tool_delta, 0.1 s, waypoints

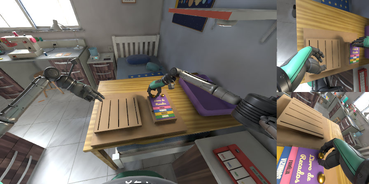R 109 471 462, 0 100 -1, -96 1 28, 19, tips 14 27 124, 24 62 126, 6 61 126, -10 41 66, -21 39 60. L -206 369 342, 82 45 -35, 11 -73 -67, 21, tips 11 -37 124, 21 -80 125, 4 -67 125, -10 -40 66, -22 -39 59. Base. Head -2 41. Camera 556, 0 69 73, 100 0 0

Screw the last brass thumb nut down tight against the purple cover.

R503499500500500543483t501513497i498491498m500493497r500500498l501500498 L500500501t500500500i499500500m500500500r500500500l500500501 B500500500 E502499
